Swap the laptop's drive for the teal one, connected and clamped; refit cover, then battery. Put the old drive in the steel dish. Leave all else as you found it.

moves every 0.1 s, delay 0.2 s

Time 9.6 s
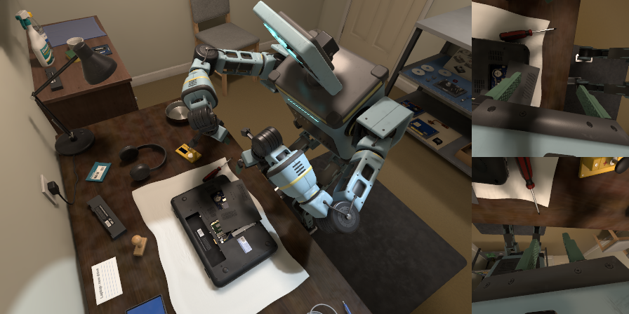C548 R491697449530587540420500560048e473642506 L519698415486594531590499543110e582682357

B531522489
B525518491
B518513494
B510507496
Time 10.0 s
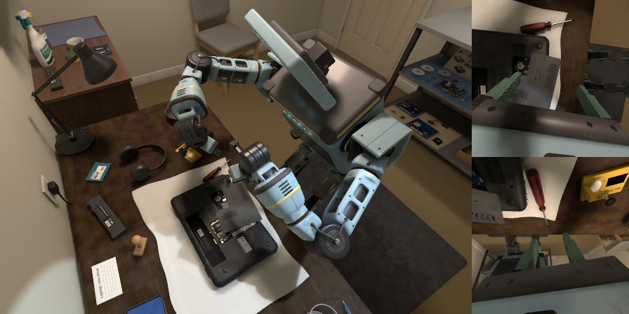C548 R483697435531587539422500563048e467642492 L510698400487594531592499540110e570682339

hold
hold
hold
hold
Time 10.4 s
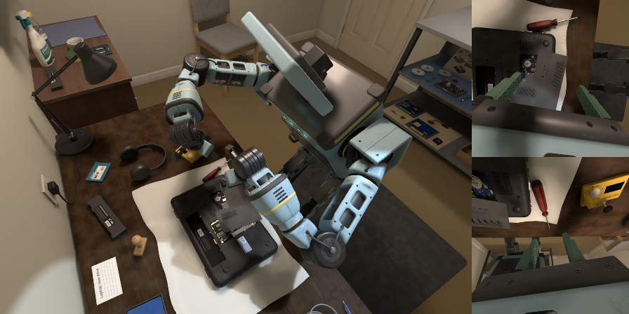C548 R481697432532587538423500564048e466642488 L508698397487594532592499539110e566682333

hold
hold
hold
R502518499497501497496 L501518498
R503537498494501493492 L501536497500500500496
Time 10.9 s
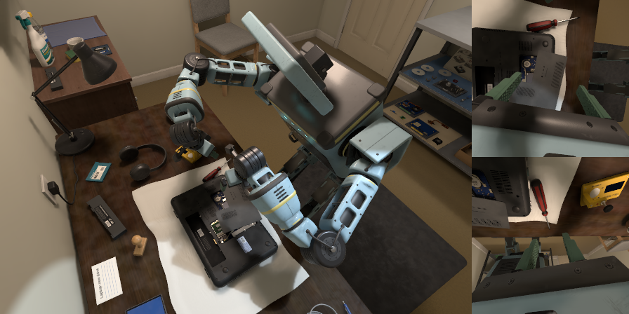C548 R481697432532587538423500564048e466642488 L508698397487594531592499539110e566682334

R503544498494501492500 L500544496
R503541498495501494500 L500540496500500501500
R502539499497501497500 L501530498
R501535500 L501520499
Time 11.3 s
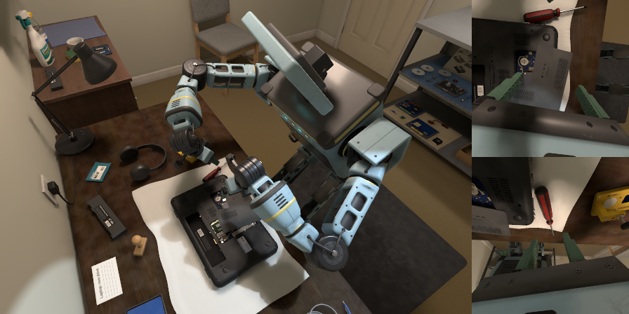C548 R482710432539586533424510564048e464650490 L508711396488594531592499539106e570689333

R500527500e500511497 L500513499
R500518500501500501493e501504496 L500509500
R500511500505500506500 L500505500
R500509501508500510500
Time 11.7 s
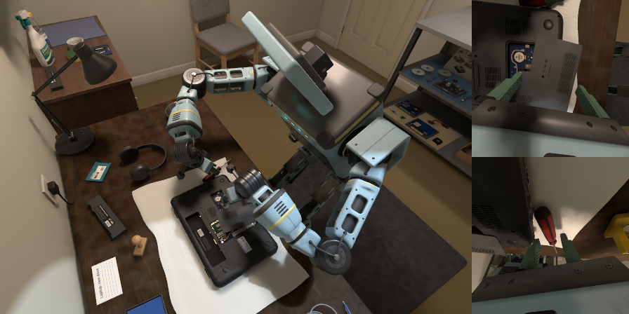C548 R483725431542586530425514565040e463658489 L509721395487594532592500538106e574694333

R499503500506500508500
hold
hold
hold
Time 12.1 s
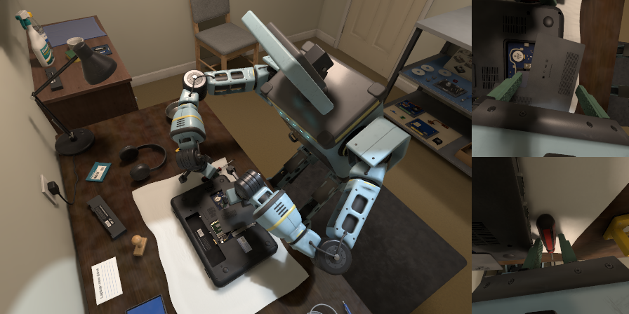C548 R483728432533587537424501565033e464657485 L509723395487594531592500538106e575694333

R500501500501500500468 L500500500500500500483
hold
hold
hold
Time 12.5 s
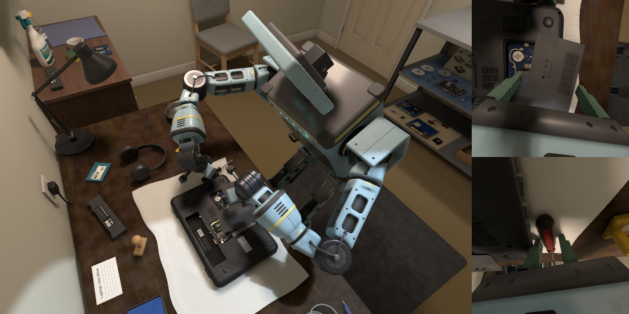C548 R482728432533587538424500565030e464657484 L509722395487594531592500538100e575694333

hold
hold
R500485499 L496491497500499500500
R501471497499500500500 L490484493500498500500
R501467494498500501500 L478488484500496500500
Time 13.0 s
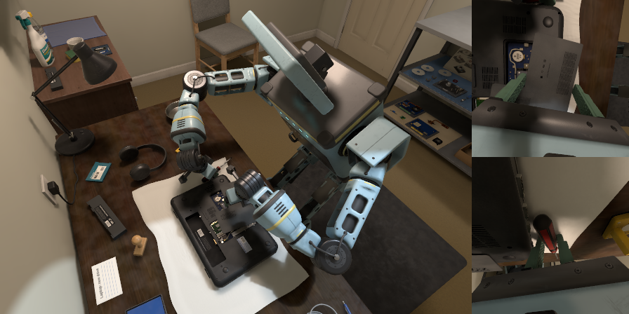C548 R483728432533586538424500565026e464658484 L509722395487594531592500539092e575694333

R501471491497500503500 L465496476500494500500
R501475487495500504500 L459499471501492500500
R502479484494500505500 L459500471501492500500
R503481483492500507500 L464503475500493500500
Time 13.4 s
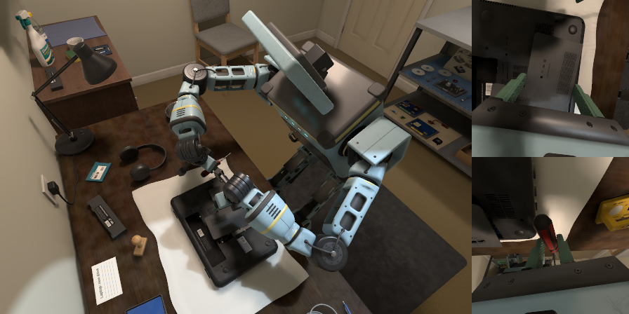C548 R483714428530589535424500565026e465651485 L497718386485594531589500545092e571690334

R504483483491499508500 L472506481499494501500
R505484482490499508500 L484509489
R505485481490500508500e504484499 L494512496500499500508
R505486480490500508500e505483498 L499508500500500500500
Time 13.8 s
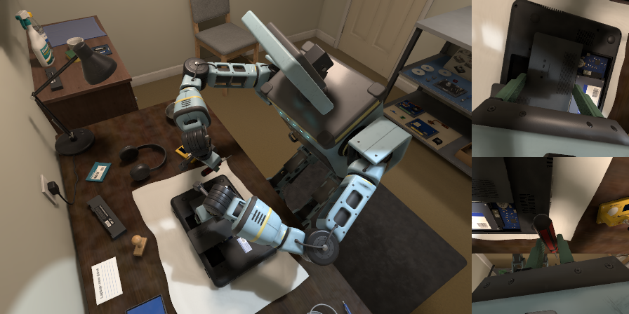C548 R485706421520595523424500565026e466645484 L483720376482594529584500554092e565688337

R506486481490500508500e504487498 L500503500
R506486481490500508500e504489497
R506486481490500508500e504489498 L500499500
R507487482490500508500e505488497 L501493500
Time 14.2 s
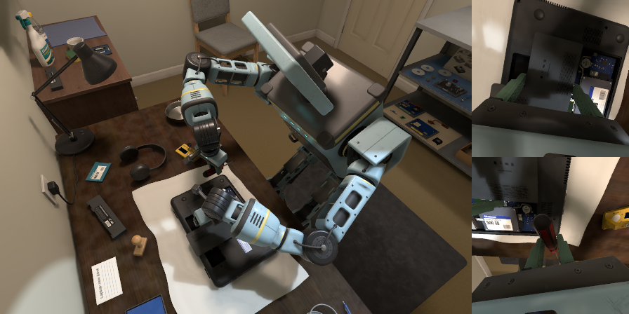C548 R487700412508599508424501565026e468638483 L482722376482594529584500554092e564689338

R507487482490500508500 L501486500500499500500
R508488483490499508500 L503482498500492500500
R508488484490499508500 L505482496500486501485
R508488484490500508500 L511488493500483501500
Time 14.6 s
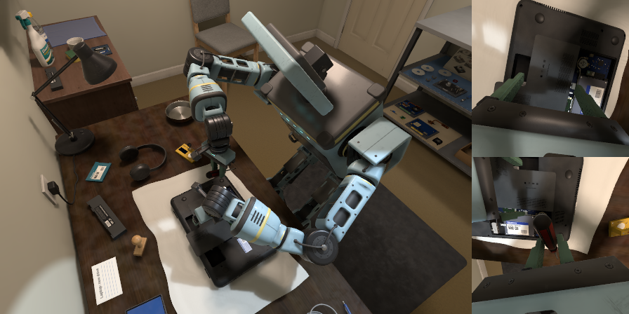C548 R490694404496600493423501564026e470633482 L483718376481594529583500556100e564688337

R508488484490500508500 L517494490501482501474
R509489484490500508500 L521498488501482501500
R510489484490500508500 L522499488500482501486
R510490485490499508500 L523499488500482501500
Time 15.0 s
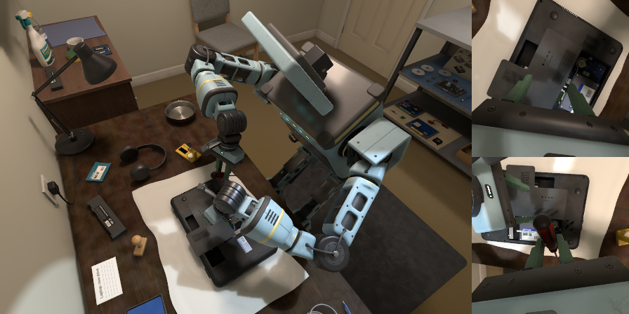C548 R494689398484596478423502564026e472629480 L489713372472593523566501575071e570687333

R509490486490499508500e508488494 L523499488501482501487
R510491486490500508500 L523500488501483501500
R510492486490500508500e506496491 L523500488500483501487
R510492486490500508500e505499490 L523500488500482500500
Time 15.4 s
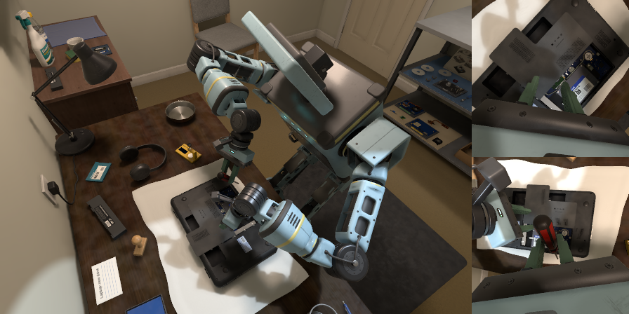C548 R499684391473589464422502563026e475624478 L499713367464592515543501590044e582689327

R510492487490500508500 L523499487501482500486
R511492487490500508500e505501488 L523499487501482501500
R512494487490500508500e503508485 L523500488500482501490
R511495487490500508500e505504485 L522500488500483501500
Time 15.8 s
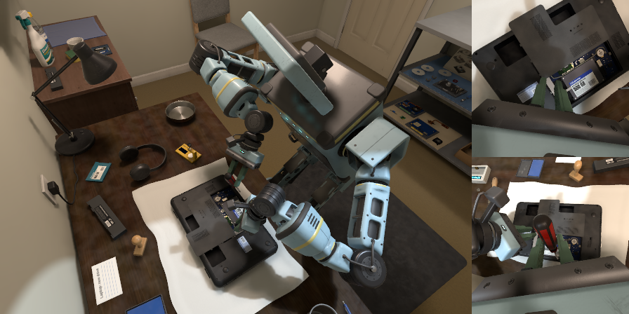C548 R503681385462578451422502563026e478622473 L509713362460591506517501599017e593689323

R510495488490499508500e508501485 L521502488500484501495
R511496489490499508500e509500485 L517514491500487500500
R511498490490500508500e511499484 L511525495500492500500
R510501492491500508500 L504522498
